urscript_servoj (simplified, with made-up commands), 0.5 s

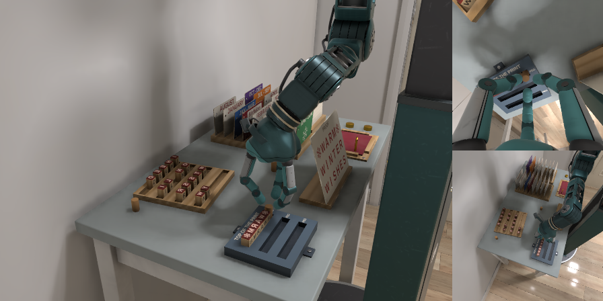R joints -100 -10 102 -36 -74 -114, 93 278 62, 0 0 -100, -78 -62 0, 22, tips 0 -20 152, 17 10 152, -17 10 153. Torso joints 825. Base. Camera -238 854 472, 55 -72 -43, -80 -60 -1
servoj([-1.7466, -0.1753, 1.7846, -0.6273, -1.2905, -1.9889])
rq_move(216)
set_thumb([0.000, -0.020, 0.152])
set_index([0.017, 0.010, 0.152])
set_middle([-0.017, 0.010, 0.153])
set_torso([0.825])
set_base([0.000, 0.000, 0.0000])

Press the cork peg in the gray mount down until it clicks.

servoj([-1.7611, -0.1756, 1.7720, -0.6328, -1.2880, -1.9686])
rq_move(243)
set_thumb([0.000, -0.012, 0.152])
set_index([0.010, 0.006, 0.152])
set_middle([-0.009, 0.005, 0.153])
set_base([0.000, 0.000, -0.0004])
